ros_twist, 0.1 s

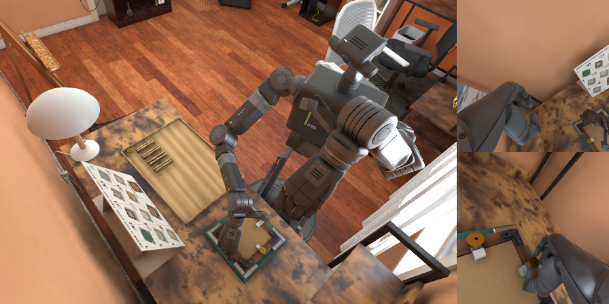R 559 -64 52, 0 -1 -100, 94 33 0, 17, tips 17 24 107, 17 69 107, 7 44 74, -10 40 64, -22 40 58. L 581 35 621, 0 0 -100, -97 25 0, 6, tips 17 -32 106, 18 -62 108, 6 -43 74, -10 -41 66, -22 -39 59. Base. Camera 893 35 1145, -53 -27 -81, -56 82 8

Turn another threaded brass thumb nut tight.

right_twist: {linear: {x: 0.005, y: 0.002, z: 0.003}, angular: {x: -0.01, y: 0.03, z: 1.62}}
right_gripper: {position: 0.017}
right_thumb: {thumb_x: 0.000, thumb_y: 0.000, thumb_z: 0.000}
right_index: {index_x: 0.000, index_y: 0.000, index_z: 0.000}
right_middle: {middle_x: 0.000, middle_y: 0.000, middle_z: 0.000}
right_ring: {ring_x: 0.000, ring_y: -0.001, ring_z: 0.014}
right_little: {little_x: 0.009, little_y: -0.004, little_z: 0.013}
left_twist: {linear: {x: 0.000, y: 0.000, z: 0.000}, angular: {x: 0.00, y: 0.00, z: 0.00}}
left_gripper: {position: 0.006}
left_thumb: {thumb_x: 0.000, thumb_y: 0.000, thumb_z: 0.000}
left_index: {index_x: 0.000, index_y: 0.000, index_z: 0.000}
left_middle: {middle_x: 0.000, middle_y: 0.000, middle_z: 0.000}
left_ring: {ring_x: 0.000, ring_y: 0.000, ring_z: 0.000}
left_little: {little_x: 0.000, little_y: 0.000, little_z: 0.000}
cmd_vel: {linear: {x: 0.000, y: 0.000}, angular: {z: 0.00}}
